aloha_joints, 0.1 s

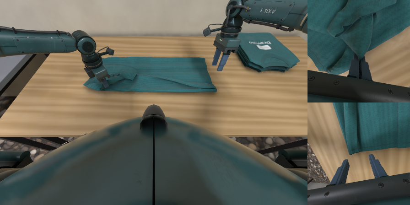R joints 100 34 -116 61 -67 91 -68, 535 -294 915, -27 -1 -96, 96 0 -27, 50. L joints 98 44 -117 95 94 -68 -3, 482 236 844, 0 -1 -100, -79 -62 0, 3. Torso joints 363. Base. Head 0 57. Camera 99 0 1277, 54 0 -84, 0 -100 0
[1.712, 0.774, -2.043, 1.661, 1.648, -1.188, -0.057, 0.03, 1.752, 0.600, -2.026, 1.072, -1.167, 1.595, -1.183, 0.45, 0.363, 0.000, 0.000, 0.000, 0.000, 1.001]

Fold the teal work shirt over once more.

[1.720, 0.813, -2.039, 1.692, 1.640, -1.199, -0.169, 0.01, 1.753, 0.600, -2.026, 1.072, -1.167, 1.595, -1.183, 0.45, 0.363, 0.000, 0.000, 0.000, 0.001, 0.998]
